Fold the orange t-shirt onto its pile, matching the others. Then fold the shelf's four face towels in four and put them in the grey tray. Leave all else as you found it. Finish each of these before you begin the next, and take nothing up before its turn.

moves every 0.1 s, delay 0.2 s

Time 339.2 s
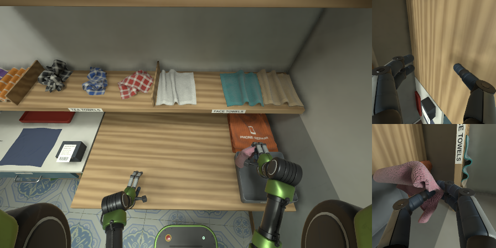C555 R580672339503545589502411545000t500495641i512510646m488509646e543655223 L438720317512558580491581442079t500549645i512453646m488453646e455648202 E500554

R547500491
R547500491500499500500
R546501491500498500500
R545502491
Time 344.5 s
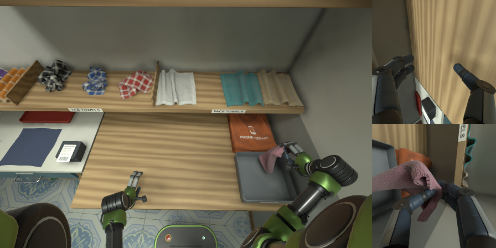C555 R606673341475543587489410541000t500495641i512510646m488509646e555659246 L438720316512558580491581442079t500549645i512453646m488453646e455648202 E500554

R447499499504476501500
R449499500504476501500
R452500500503477501500
R457501501503477501500
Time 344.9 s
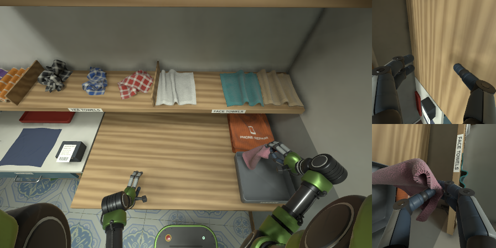C555 R591673340455539580481408535000t500495641i512510646m488509646e553659244 L438720316512558580491581442079t500549645i512453646m488453646e455648202 E500554

R462504502502477501500
R466509504501476501500
R469514506500476501500
R471519508500476500500
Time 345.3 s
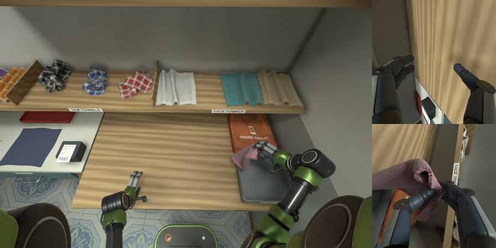C555 R575674341434537566474407525000t500495641i512510646m488509646e554659245 L438720316512558580491581442079t500549645i512453646m488453646e455648202 E500554

R472523509500477500500
R472526509500477500500
R471528509500477500500
R469529507499478498500
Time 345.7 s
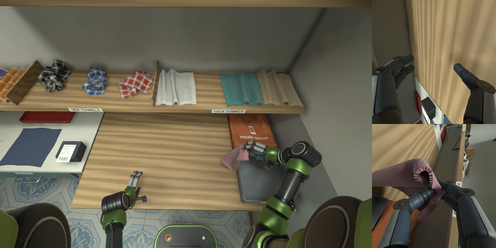C555 R566681343419536546468407518000t500495641i512510646m488509646e557658250 L438720316512558580491581442079t500549645i512453646m488453646e455648202 E500554

R466529506499479496500
R464532505499481493500
R461534504499482492500
R459537503498482490500
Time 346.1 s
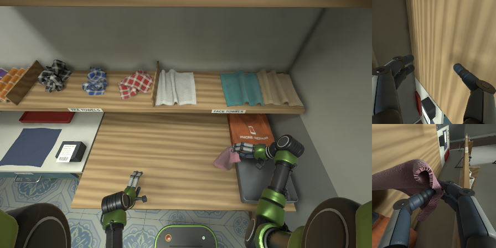C555 R555691345412539526462408511000t500495641i512510646m488509646e559658256 L438720316512558580491581442079t500549645i512453646m488453646e455648202 E500554

R458537503498484490500
R457537503498488490500
R457536503499493492500
R456535502499497492500
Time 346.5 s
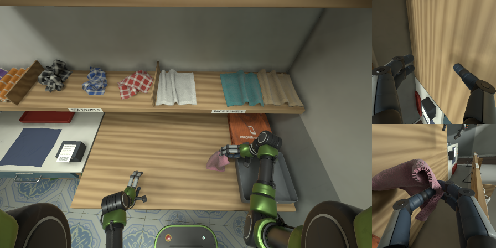C555 R542703346413549509452413505000t500495641i512510646m488509646e558657259 L438720316512558580491581442079t500549645i512453646m488453646e455648202 E500554

R456533502500499493500
R455532502500500493500
R455531502500500493500
R454530502500500493500
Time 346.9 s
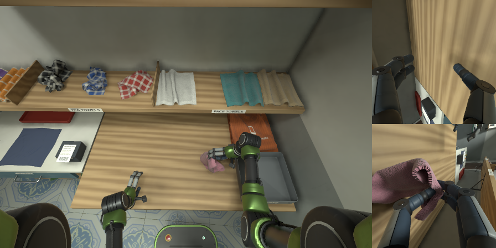C555 R528714347417556506444417504000t500495641i512510646m488509646e555657259 L438720316512558580491581442079t500549645i512453646m488453646e455648202 E500554

R453529502500500494500
R452527502500500495500
R452525503
R451524503
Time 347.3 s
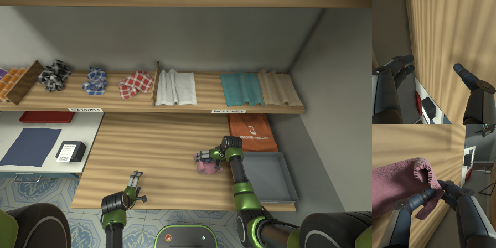C555 R513724348421561506439421505000t500495641i512510646m488509646e553657262 L438720316512558580491581442079t500549645i512453646m488453646e455648202 E500554

R450523502
R449521503
R448520502
R448518503
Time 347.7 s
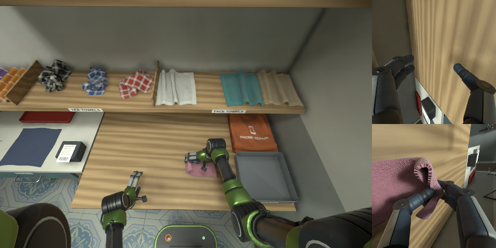C555 R497732349422562506438422505000t500495641i512510646m488509646e549655267 L438720316512558580491581442079t500549645i512453646m488453646e455648202 E500554

R448516503
R447515503
R448513502
R452511502
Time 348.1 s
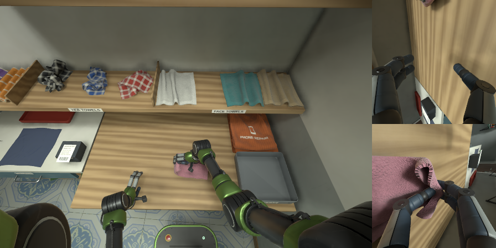C555 R481738351422562506438422505000t500495641i512510646m488509646e542652276 L438720316512558580491581442079t500549645i512453646m488453646e455648202 E500554

R458509501
R467506501
R476504501
R486502500
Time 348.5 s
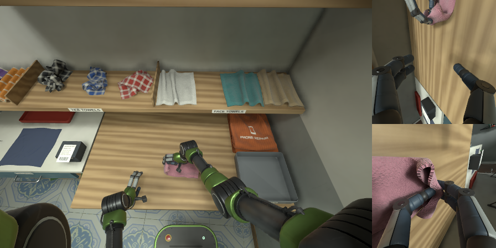C555 R466741351422562506438422505000t500495641i512510646m488509646e533647284 L438720316512558580491581442079t500549645i512453646m488453646e455648202 E500554

R493500500
hold
hold
hold
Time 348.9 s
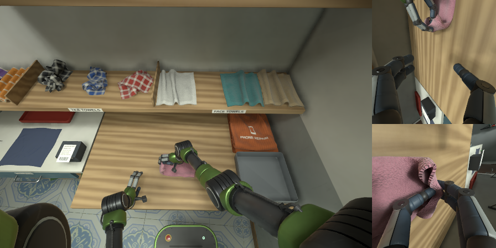C555 R463742352422562506438422505000t500495641i512510646m488509646e530645287 L438720316512558580491581442079t500549645i512453646m488453646e456648202 E500554

hold
hold
R501499499
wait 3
R500500499500500499500t500520488i500477488m500477488
R499501499500500498500t500504497i500493495m500493495
R496502499500500497500t500484503i500511499m500511499
R494503500500500496500t500477504i500518500m500518500
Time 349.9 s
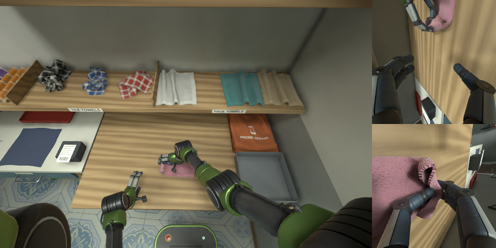C555 R463742352422563506438422505000t500495641i512510646m488510647e530645287 L438720316512558580491581442079t500549645i512453646m488453646e455648202 E500554

R491503500500500494500t500474505i500519501m500519500
R490503500500500493500t500484503i500512501m500512501
R487502500500500494500t500495501i500504501m500504501
R487501500t500501500
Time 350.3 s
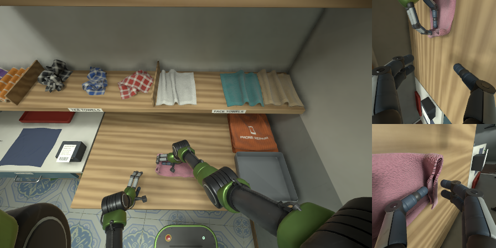C555 R461743352425566506434425505038t500472645i512526646m488527646e526641290 L438720316512558580491581442079t500549645i512453646m488453646e455648202 E500554

R487500500500500498500i500499500m500499500
R489498499e477469526
Re482474521
hold
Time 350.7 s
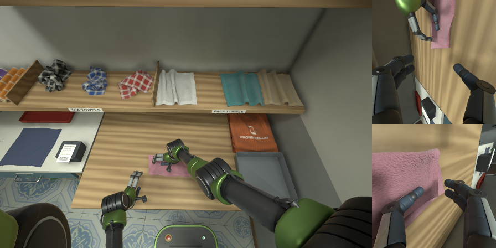C555 R456744352428570506431428505040t500471645i512528647m488528647e519634297 L438720316512558580491581442079t500549645i512453646m488453646e455648202 E500554

hold
hold
hold
hold
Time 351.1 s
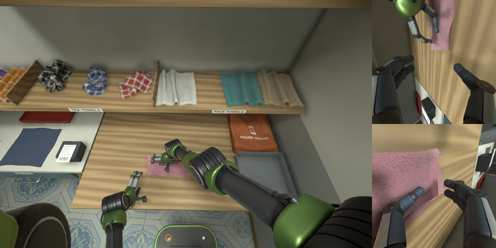C555 R455744352429570506430428505040t500471645i512528647m488528647e517630300 L438720316512558580491581442079t500549645i512453646m488453646e456648202 E500554

hold
R497494500e510520483
R495488500e516529474
R493480499e518534468
R491470499500500500500e516527471
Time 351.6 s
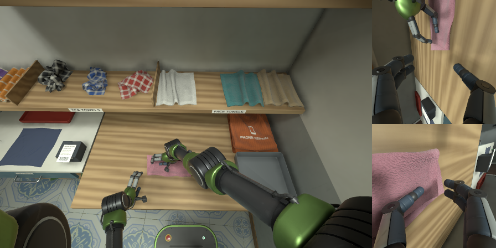C555 R455743352429570506430428505040t500471646i512528647m488528647e519634296 L438720316512558580491581442079t500549645i512453646m488453646e456648202 E500554

R490463499e514522475
R491459500e511518479
R496462499500502501500
R504469498500507501500
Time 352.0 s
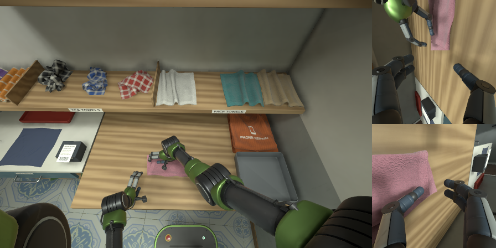C555 R452734352429570506430429505040t500471646i512528647m488528647e523642287 L438720316512558580491581442079t500549645i512453646m488453646e455648202 E500554

R516477495500511501500
R530482492500514500500
R543485490500515500500
R554487488500516500500
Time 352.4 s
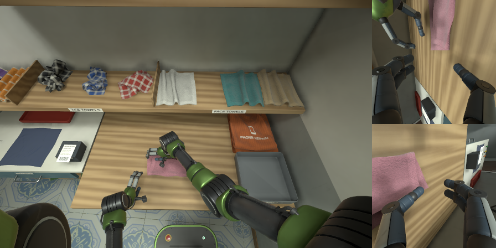C555 R453725352429570511431429510040t500471646i512528647m488528647e530648279 L438720316512558580491581442079t500549645i512453646m488453646e456648202 E500554

R561489487500516501500
R567491486500516501500
R569492485500516501500
R570494484500516500500
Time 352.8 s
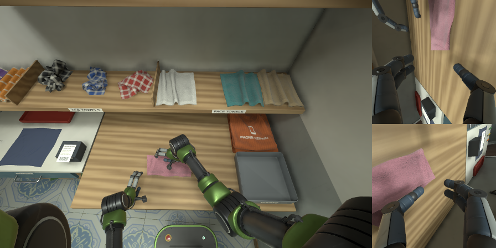C555 R470721349432570523434429522040t500471646i512528647m488528647e542655266 L438720316512558580491581442079t500549645i512453646m488453646e456648202 E500554

R568495484500516500500
R564497485500517500500
R560498485500517499500
R557499485499518499500
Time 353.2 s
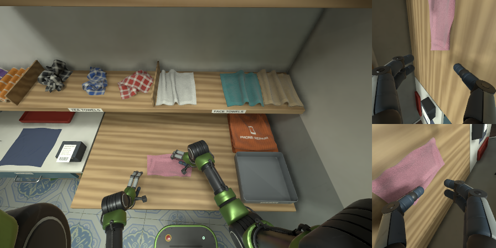C555 R492719345437570534439428534040t500471646i512528647m488528647e551658251 L438720316512558580491581442079t500549645i512453646m488453646e455648202 E500554

R555499485499519499500
R554500486499520499500
R554500486499521498500
R554501486499520498500
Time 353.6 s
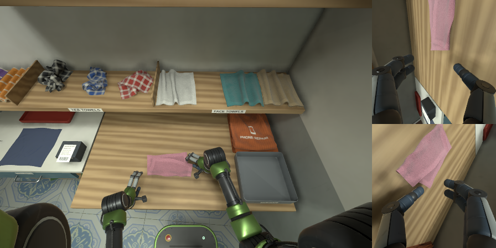C555 R511719341446571545447429546040t500471646i512528647m488528647e555658240 L438720316512558580491581442079t500549645i512453646m488453646e455648202 E500554

R554502485499520498500
R553503485499520499500
R550504485499520499500
R545504487499518499500
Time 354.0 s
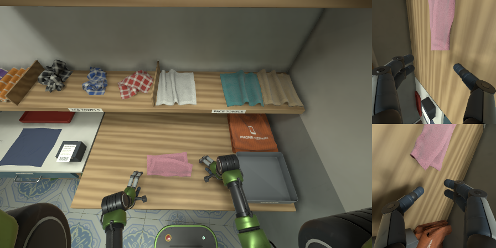C555 R526719338456572554456430556040t500471646i512528647m488528647e556658233 L438720316512558580491581442079t500549645i512453646m488453646e455648202 E500554

R538504489499515499500
R530503491499511499500
R521502494500508499500
hold
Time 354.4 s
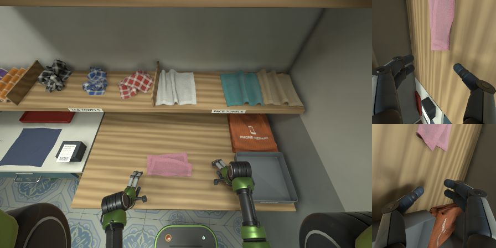C555 R541720334469573561467432565040t500471646i512528647m488528647e554657226 L438720316512558580491581442079t500549645i512453646m488453646e455648202 E500554

hold
hold
hold
hold
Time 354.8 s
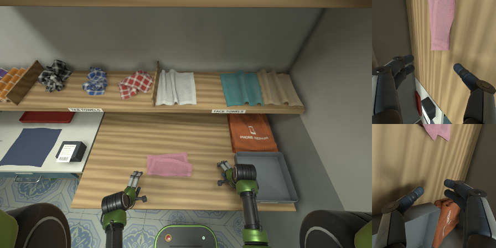C555 R547721332473573563471432567040t500471646i512528647m488528647e553656224 L438720316512558580491581442079t500549645i512453646m488453646e455648202 E500554

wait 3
R500500500
hold
hold
R496500501499498499500t500503500i500498500m500498500
R492501502498495498500t500511497i500492498m500491498
R486501504496491497500t500504499i500497499m500496499
R481502506495488496500t500512496i500490497m500490497
R475503509493485495500t500496502i500501501m500502501
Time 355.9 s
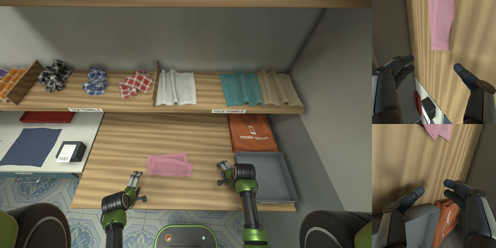C555 R545721333473574561469433567030t500477644i512524646m488523646e554657226 L438720316512558580491581442079t500549645i512453646m488453646e455648202 E500554

R471505510492482493500
R468506511491480492500
R467507511491478492500
R468508511491478493500t500499500
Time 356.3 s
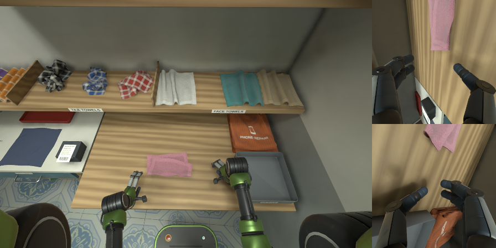C555 R538723335468580550454440566030t500476645i512523646m488523646e555658235 L438720316512558580491581442079t500549645i512453646m488453646e455648202 E500554

R469509511491478493500i500501500
R470510511491478492500
R470511511491478492500
R470512510491479491500
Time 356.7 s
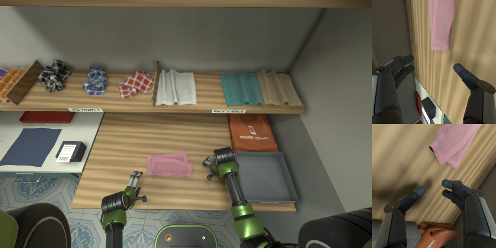C555 R529725338465586536436450559033t500474646i512524646m488524647e554659244 L438720316512558580491581442079t500549645i512453646m488453646e455648202 E500554

R471512510492480490500
R472513510493480488500
R473514510494480487500
R473517510495480486500
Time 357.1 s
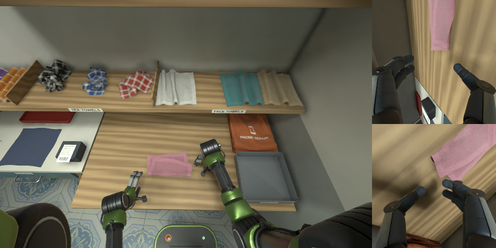C555 R518730342468593517418464544033t500474646i512524646m488524647e548657261 L438720316512558580491581442079t500549645i512453646m488453646e455648202 E500554

R474519509495481486500
R477522508496483487500
R482523506497486489500
R487522504498490491500
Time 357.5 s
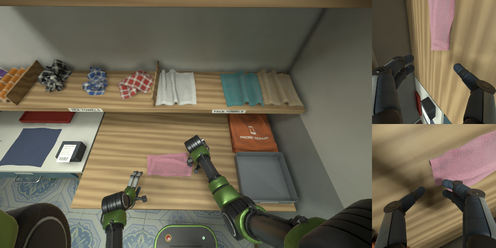C555 R510736345481598506406480526033t500474646i512524646m488524647e539653273 L438720316512558580491581442079t500549645i512453646m488453646e455648202 E500554

R491519502498494494500
R495513500499497496500
hold
hold
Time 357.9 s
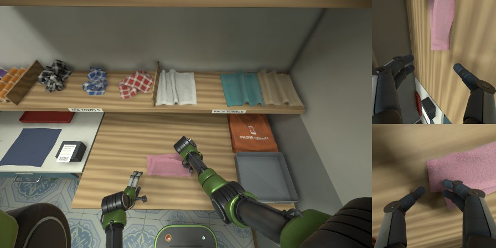C555 R506743346490599501402490516033t500474646i512524646m488524647e533648281 L438720316512558580491581442079t500549645i512453646m488453646e456648202 E500554

hold
R500500499
hold
hold
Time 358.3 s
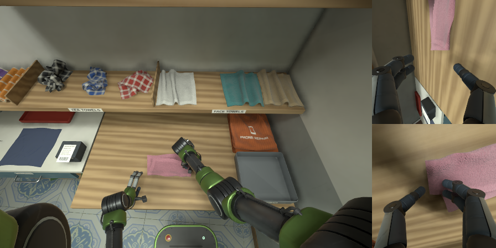C555 R505744346491600501402491516033t500474646i512524646m488524647e532648282 L438720316512558580491581442079t500549645i512453646m488453646e455648202 E500554

R501504500
R501508500
R501511500
R500512499501499500500
hold
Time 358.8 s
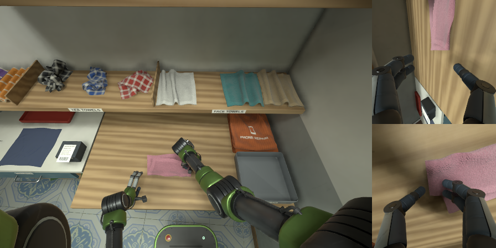C555 R505746346491600501402491516033t500474646i512524646m488524647e531647283 L438720316512558580491581442079t500549645i512453646m488453646e455648202 E500554

R501505498
hold
R501500499
hold
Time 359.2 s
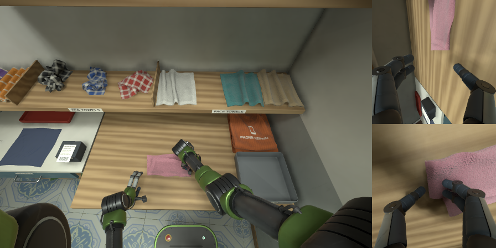C555 R505749346491600502402491515033t500474646i512524646m488524647e530646284 L438720316512558580491581442079t500549645i512453646m488453646e455648202 E500554

hold
R500500499
R500501499
hold
Rm500501500
hold
R501501499i500500501
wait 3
